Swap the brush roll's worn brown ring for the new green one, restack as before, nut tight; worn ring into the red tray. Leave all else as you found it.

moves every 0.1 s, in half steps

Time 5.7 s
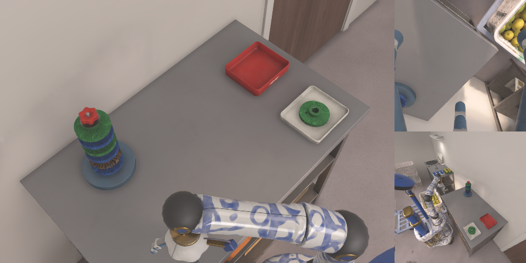C557 R484748326500600500435500424142t500418647i571541647m429541647e560713324

hold
R500498500
R500492500e500492500
R500482500e500482500
R500474500e500472500
R500468500e500466500
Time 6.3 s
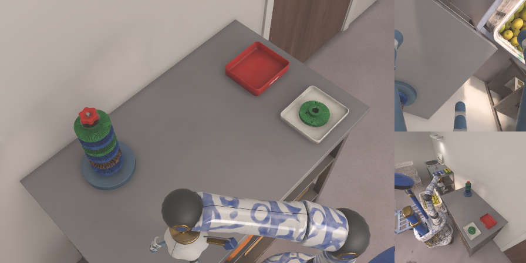C557 R484745326500600500435500424142t500418647i571541647m429541647e560709324

R500460500e500460500
R500452500e500458500
R500446500e497458500
R500448500e497458500
R500456500e500458500
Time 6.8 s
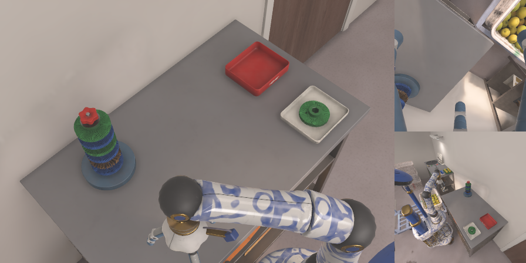C557 R483732326500600500435500424142t500418647i571541647m429541647e559698324

R500460500e500458500
R500458500e500458500
R502458501e500458500
R502460501e500458500
R500458500e500458500
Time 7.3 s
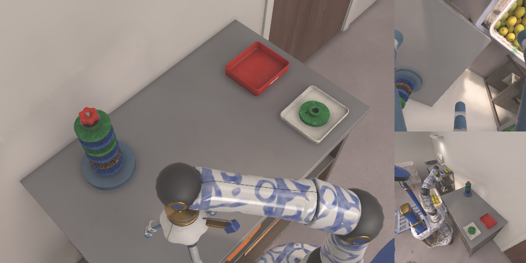C557 R484722326500600500435500424142t500418647i571541647m429541647e559687324

R500458500e500458500
R500456500e500458500
R500458500e500458500
R500460500e500458500
R500458500e500458500
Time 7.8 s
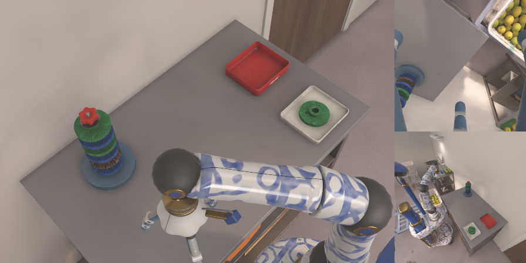C557 R484710326500600500435500424142t500418647i571541647m429541647e559676324

R500458500e500458500
R500460500e500458500
R500458500e500458500
R500456500e500458500
R500458500e500458500
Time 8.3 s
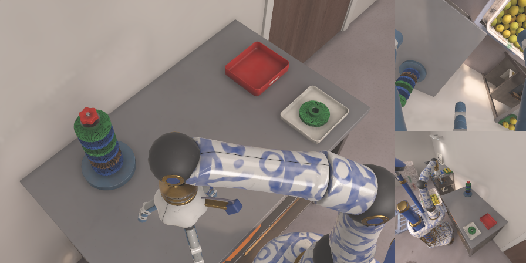C557 R484698326500600500435500424142t500418647i571541647m429541647e559665324

R500460500e500458500
R502458501e500458500
R502458501e500458500
R500458500e500458500
R500458500e500458500
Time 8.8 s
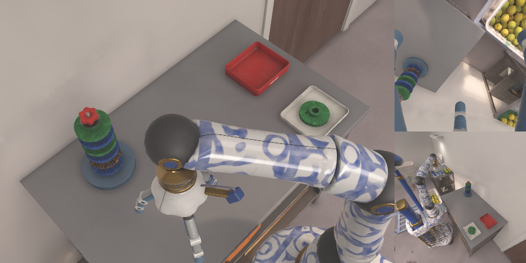C557 R484687326500600500435500424142t500418647i571541647m429541647e559653324

R500458500e500458500
R500458500e500458500
R500458500e500458500
R500460500e500458500
R500466500e503458500
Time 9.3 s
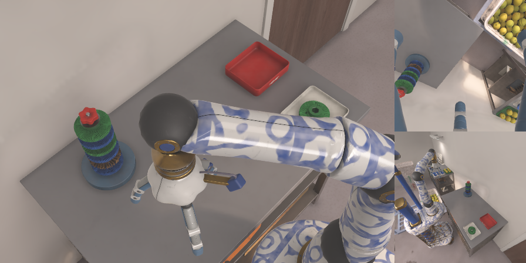C557 R484676326500600500435500424142t500418647i571541647m429541647e559642324

R500474500e506462499
R500484500e503476500
hold
hold
R502496501500510500500
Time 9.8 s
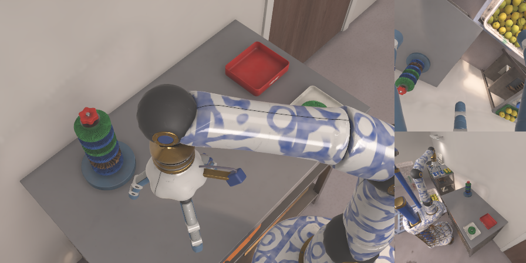C557 R483673326500600500435500424142t500418647i571541647m429541647e560637324

R502496501500524500500
R500498500500548500500
R500500500500572500500
R500500500500588500500
R500498500500596500500
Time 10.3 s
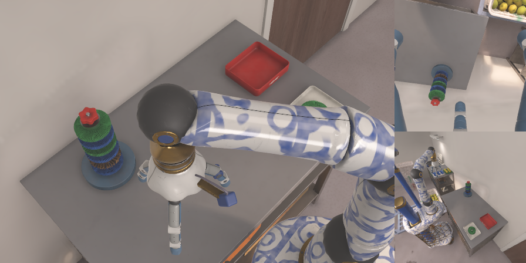C557 R484673326500600500406500466142t500418647i571541647m429541647e560637324

R500498500500600500500
R499500502500602500500
R500500500500600500500
R500498500500598500500
R500498500502592501500
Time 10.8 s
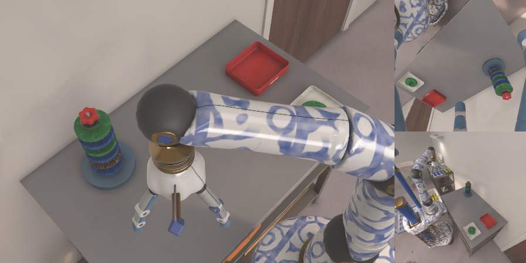C557 R484673326500600500416500555142t500418647i571541647m429541647e560637324

R500500500502584501500
R500500500499560502500
R500498500499536502500
R502498501500516500500
hold
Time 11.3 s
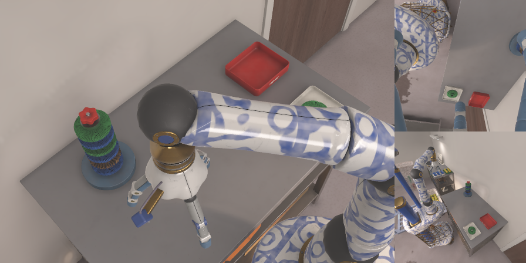C557 R484673326500600500451500587142t500418647i571541647m429541647e560637324

R500500500
hold
B501501499
B507506493
B517515483
B525522474
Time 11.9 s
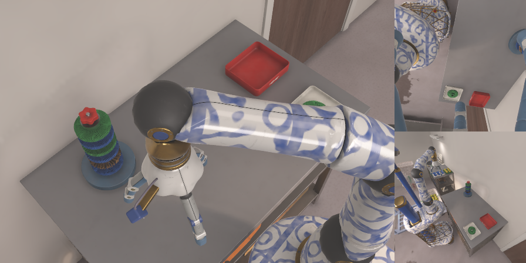C557 R480672328500600500453500588142t500418647i571541647m429541647e556637324

B527523472
B521518478
B510509489
hold
hold
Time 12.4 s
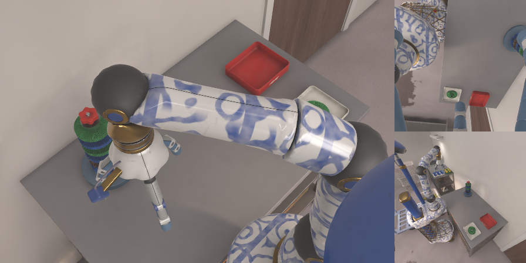C557 R469673334500600500459500591142t500418647i571541647m429541647e545637326

hold
hold
hold
hold
hold
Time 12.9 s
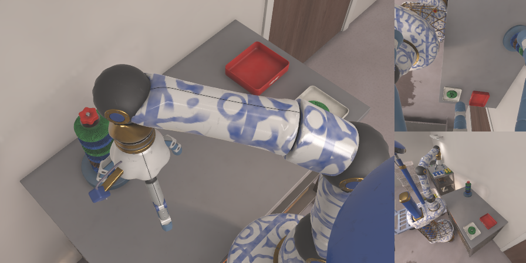C557 R469673334500600500459500591142t500418647i571541647m429541647e545637326

R494506508500506500500t500503500i498499500m502499500
R489514519500516500500t500508500i493496500m507496500
R476528539502532501500t500512500i490494500m510494500
R466540557502546504500t500511500i491495500m509495500
R459548569502556504500t500508500i491495500m509495500
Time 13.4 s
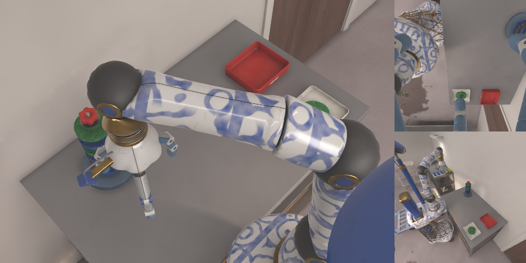C557 R464678342499600501479499598125t500430647i561535647m439535647e542637328

R454552576502562504500t500506500i491495500m509495500
R452554579501564506500t500505500i491495500m509495500
R452556579501564506500t500505500i491495500m509495500
R452556579501564506500t500506500i497498500m503498500
R452556579501564506500t500507500i497498500m503498500
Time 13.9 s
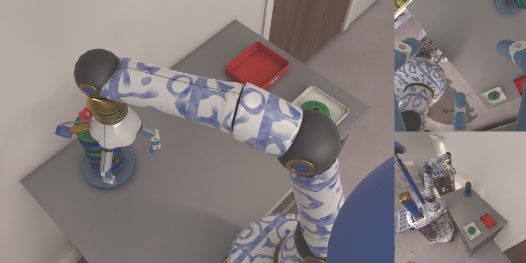C557 R453691360497600502531499595102t500438647i550529647m450529647e529640335

R453556577501564506500t500508500i497498500m503498500
R453554577502566507500t500501500i492496500m508496500
R452554579501566508500t500498500i499500500m501500500
R451556576500564507500t500502500i499500500m501500500
R452556579500564507500t500501500i500500499m500500499
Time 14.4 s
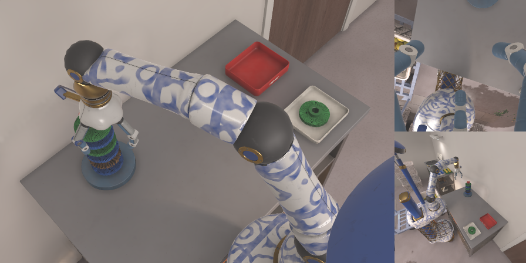C557 R439707382495600503583503556093t500443647i546527647m454527647e514648344

R452556579500564507500t500509500i488493499m512493499
R452554579500564507500t500501500i501500500m499500500
R451554576498562509500t500501499i503501500m497501500
R453550574500556507500
R454542573500548507500
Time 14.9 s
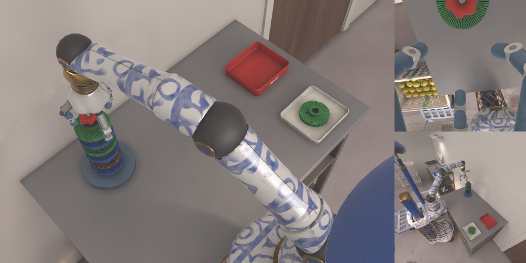C557 R426722403492600505600508503088t500447646i545526647m455526647e499662355

R456534570498540506500
R462528562499532504500
R472520544500522503500
R483512523500514503500
R493504510
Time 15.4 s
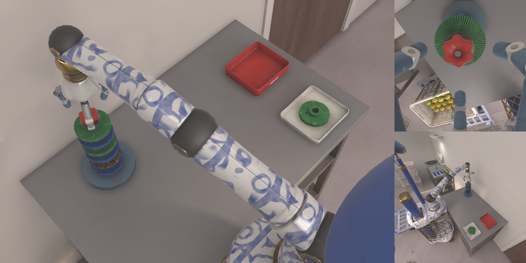C557 R418728416491599506597510478090t500447646i546526646m454526646e488683367

hold
hold
hold
R500502500501488498500t500503500i497499500m503499500
R497508500503474500500t500509500i492496500m508496500
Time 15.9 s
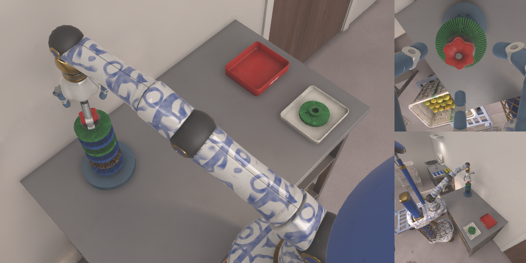C557 R417729417491599506598510482088t500448646i545526646m455526646e488685367

R495516504506456499500t500502500i498499500m502499500
R495518504507438498500t500508500i491494499m509495499
R495520504508434496500t500502500i498499500m502499500
R495524504507442498500t500505500i496498500m504497500
R497524500504462498500i497498500m503498500
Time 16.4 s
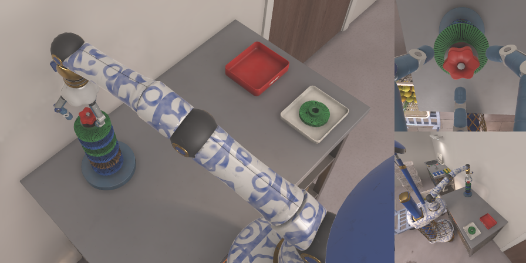C557 R416735417489599507594508533072t500456646i538522646m462522646e488684367

R500522503503482500500t500511498i486492497m514492497
R500518500t500501500i499499500m501499500
R500510500t500505500i494497500m506497500
R500504500500500500500t500497502i505503502m495503502
Rt500499501
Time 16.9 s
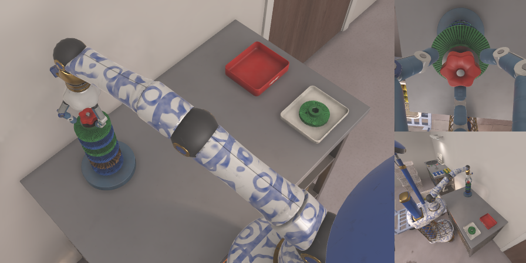C557 R416738418489599507593507537060t500461647i532519646m468519646e489682366

hold
Rt500499500i502501500m498501500
R500500500t500503500i497498500m503498500
Rt500505500i495497500m505497500
Rt500506500
Rt500506500i495497500m505497500
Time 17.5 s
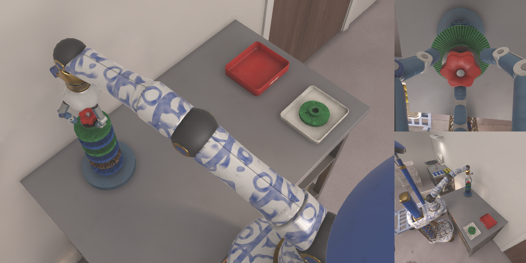C557 R416738417489599507593507537058t500463647i532518647m468518647e489682366

Rt500506500i495497500m505497500
Rt500506500i495497500m505497500
Rt500506500i495497500m501500500
Rt500504499i495497498m506497498
Rt500512495i484491493m517490493
Rt500520491i474485486m527484486
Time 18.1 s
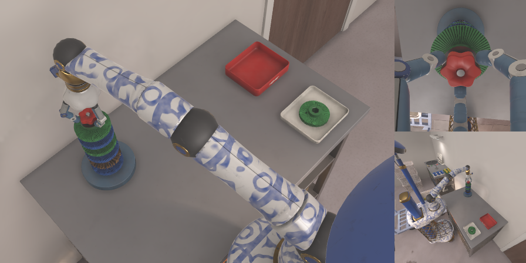C557 R416738417489599507593507537046t500470647i527515647m472516647e489683366

R500500500500492500500t500523489i471484484m530483484
R500498500505454496500t500522490
R502498501510412493500i472484485
R503498500512392491500t500521491i475481485m531487485
R501496498512388491500i479477486m534492485
